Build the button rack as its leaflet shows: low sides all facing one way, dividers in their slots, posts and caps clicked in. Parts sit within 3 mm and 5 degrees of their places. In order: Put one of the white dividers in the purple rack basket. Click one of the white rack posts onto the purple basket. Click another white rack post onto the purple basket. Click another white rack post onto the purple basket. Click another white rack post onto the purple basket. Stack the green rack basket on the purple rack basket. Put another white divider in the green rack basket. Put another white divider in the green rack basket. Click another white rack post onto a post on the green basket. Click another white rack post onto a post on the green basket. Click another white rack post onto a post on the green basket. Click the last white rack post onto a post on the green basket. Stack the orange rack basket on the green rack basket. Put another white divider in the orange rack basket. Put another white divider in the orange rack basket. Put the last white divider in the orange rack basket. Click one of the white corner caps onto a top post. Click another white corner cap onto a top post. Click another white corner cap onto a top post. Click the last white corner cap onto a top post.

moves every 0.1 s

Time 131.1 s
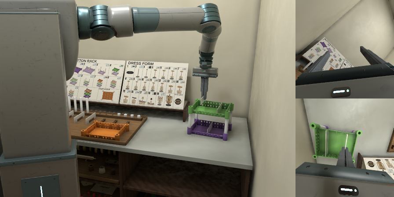C517 R580611614500600500409500541002e563503541 L357571615537463586538422450128e309608476

hold
hold
R499503498
R499507497
R499510497
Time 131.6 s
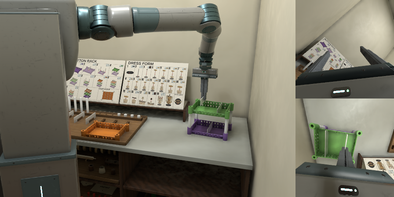C517 R580613613500600500409500541002e563503541 L357571615537463586538422450128e309608476

R499510498
R499509498
R499507499
R500504500
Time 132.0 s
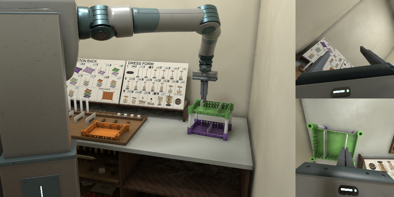C517 R580616613500600500409500541002e563504542 L357571615537463586538422450128e309608476

hold
hold
hold
R500502499
R500505500
